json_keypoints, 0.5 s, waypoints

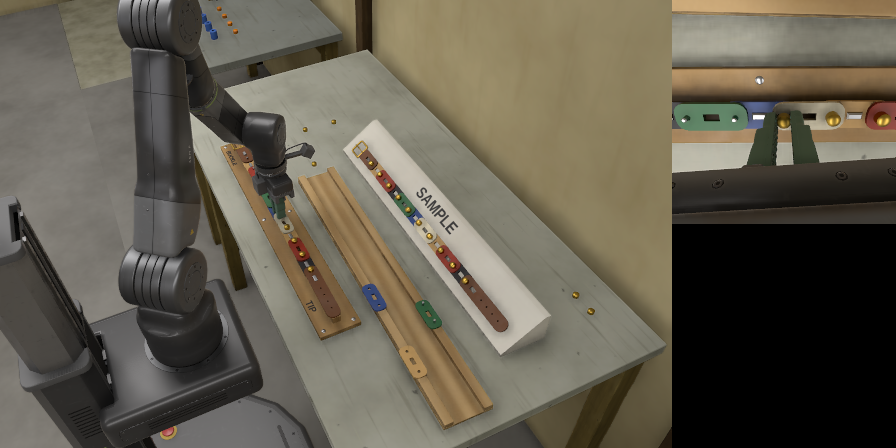R 345 236 49, 0 0 -100, 8 -100 0, 12. Base. Camera 83 -791 1020, 26 67 -70, 91 -41 -5
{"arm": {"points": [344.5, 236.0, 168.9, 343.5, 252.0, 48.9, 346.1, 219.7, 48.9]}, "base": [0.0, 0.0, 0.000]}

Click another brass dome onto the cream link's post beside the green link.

{"arm": {"points": [343.7, 235.5, 162.9, 343.3, 245.6, 42.9, 345.0, 225.2, 42.9]}, "base": [0.0, 0.1, 0.000]}
